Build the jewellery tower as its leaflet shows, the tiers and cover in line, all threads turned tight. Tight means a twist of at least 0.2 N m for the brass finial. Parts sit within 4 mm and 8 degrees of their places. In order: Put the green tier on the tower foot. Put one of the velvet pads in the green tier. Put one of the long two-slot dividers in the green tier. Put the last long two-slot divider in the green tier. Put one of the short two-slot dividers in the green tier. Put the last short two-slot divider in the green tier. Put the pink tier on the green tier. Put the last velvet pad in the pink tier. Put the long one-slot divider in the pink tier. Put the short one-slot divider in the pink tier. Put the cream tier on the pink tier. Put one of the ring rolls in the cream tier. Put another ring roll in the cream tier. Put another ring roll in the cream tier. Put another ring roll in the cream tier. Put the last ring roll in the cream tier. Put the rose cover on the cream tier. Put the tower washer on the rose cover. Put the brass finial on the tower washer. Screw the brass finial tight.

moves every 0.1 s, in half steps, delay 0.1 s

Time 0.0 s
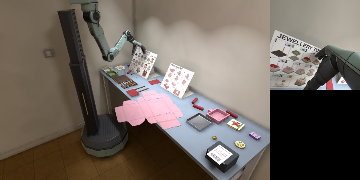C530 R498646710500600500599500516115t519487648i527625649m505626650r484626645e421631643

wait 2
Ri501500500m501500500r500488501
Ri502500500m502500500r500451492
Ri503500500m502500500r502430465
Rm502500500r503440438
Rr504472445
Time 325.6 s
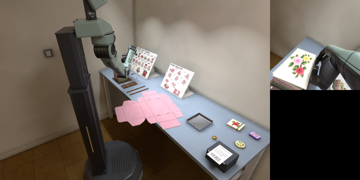C530 R457673670488599495451499587010t522536629i524575631m508555576r486551568e463645570

R501504498499500502500
R500504500498500504500
hold
R498504499
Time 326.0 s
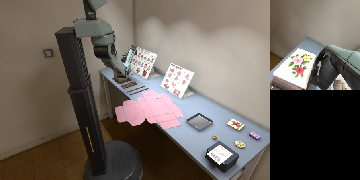C530 R457673670486599494450498587010t522535629i524575631m508555576r486551568e464645571

hold
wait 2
R498498499
R498494499
R500494500
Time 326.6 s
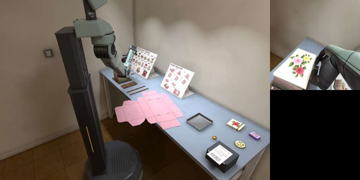C530 R457673670486599494451499587010t522535629i524575631m508555576r486551568e464644571

hold
hold
hold
hold
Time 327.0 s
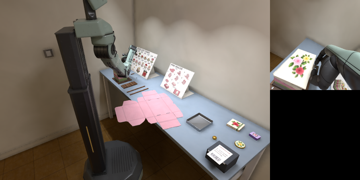C530 R457672670486599494450499587010t522535629i524575631m508555576r486551568e464644571

R498500499499500502500
R498500499498498504500
R500502500498498504500
hold
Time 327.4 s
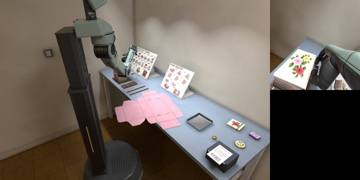C530 R457672670484598492450499586010t522535629i524575631m508555576r486551568e465643571

R499500497
R500500496
R501502498499500502500
hold
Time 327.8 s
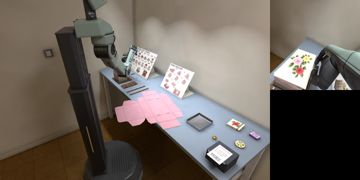C530 R457673670484598492450499586010t522535629i524575631m508555576r486551568e465644571

R500500500
R499500502
hold
R498500499
